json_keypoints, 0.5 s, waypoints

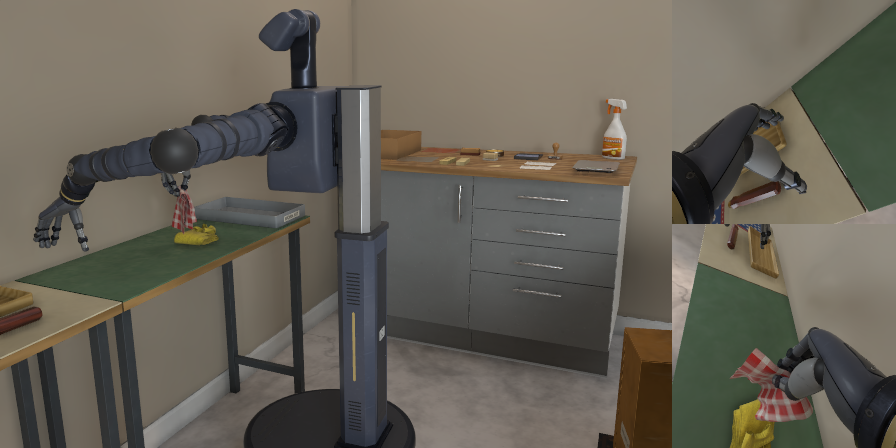R 484 17 186, 0 0 -100, 60 80 0, 0, tips 15 30 124, 21 44 124, 3 46 125, -13 47 122, -28 49 109. L 493 469 145, -1 0 -100, -99 10 1, 96, tips 15 12 123, 21 -106 124, 4 -106 126, -13 -107 121, -28 -105 102. Base. Camera -706 1667 585, 36 -90 -25, -93 -37 -2
{"right": {"points": [483.6, 16.8, 305.6, 478.0, 9.2, 185.6, 490.1, 25.1, 185.7], "thumb": [15.4, 29.9, 123.7], "index": [20.8, 44.3, 123.5], "middle": [3.3, 45.6, 124.9], "ring": [-12.5, 47.3, 121.9], "little": [-27.7, 48.9, 109.3]}, "left": {"points": [493.2, 468.5, 265.2, 434.9, 474.6, 145.6, 550.3, 462.8, 144.9], "thumb": [14.9, 12.5, 122.9], "index": [20.9, -105.6, 124.3], "middle": [3.8, -106.5, 125.5], "ring": [-12.7, -106.9, 121.3], "little": [-28.2, -104.5, 102.1]}, "base": [0.0, 0.0, 0.000]}

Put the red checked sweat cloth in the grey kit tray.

{"right": {"points": [470.0, -185.3, 310.5, 460.8, -189.8, 190.6, 479.1, -181.6, 190.5], "thumb": [17.1, 46.5, 118.4], "index": [19.8, 36.8, 120.3], "middle": [5.0, 42.1, 122.1], "ring": [-12.5, 47.8, 121.8], "little": [-27.6, 48.9, 109.3]}, "left": {"points": [493.1, 468.8, 265.0, 434.8, 475.0, 145.3, 550.2, 463.2, 144.7], "thumb": [15.1, 12.4, 123.6], "index": [20.8, -105.6, 124.4], "middle": [3.9, -106.7, 125.5], "ring": [-12.6, -106.6, 121.1], "little": [-27.7, -104.8, 101.8]}}
